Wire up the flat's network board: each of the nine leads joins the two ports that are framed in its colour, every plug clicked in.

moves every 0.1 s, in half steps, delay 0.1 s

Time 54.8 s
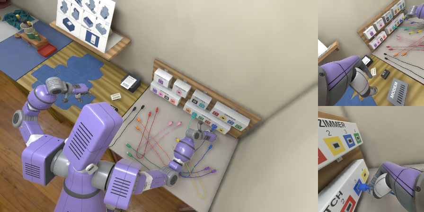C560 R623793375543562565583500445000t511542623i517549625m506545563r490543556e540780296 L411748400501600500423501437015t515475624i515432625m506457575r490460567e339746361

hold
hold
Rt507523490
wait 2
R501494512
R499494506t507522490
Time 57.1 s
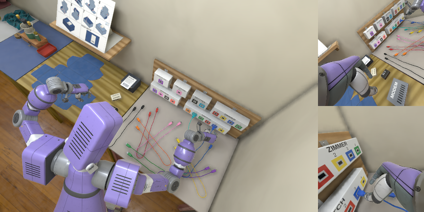C560 R614777366539562568587500450016t515525624i515569625m506544574r490540566e543779285 L411748400501600500423500437015t515475624i515432625m506457575r490460567e339747361

R449450458494462505500
R450460463492460503500
R446470465491460502500
R447482470491460502500
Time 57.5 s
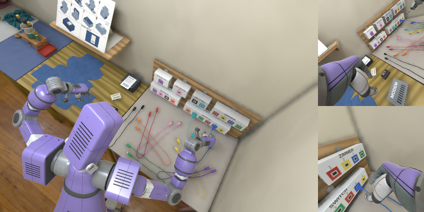C560 R605769359521566572596500472016t515525624i515569625m506544574r490540566e544777273 L411748400501600500423501437015t515475624i515432625m506457575r490460567e339747361

R450492473492460503500
R448500474491460502500
R449510478493462500500
R451518482493462500500
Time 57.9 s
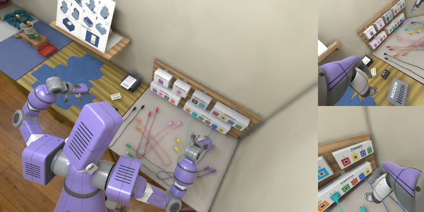C560 R591769353498571570600500503016t515525624i515569625m506544574r490540566e542777260 L411748400501600500423501437015t515475624i515432625m506457575r490460567e339747361

R454526485493462500500
R454534489492462499500
R457544492492462499500
R461554494492462499500
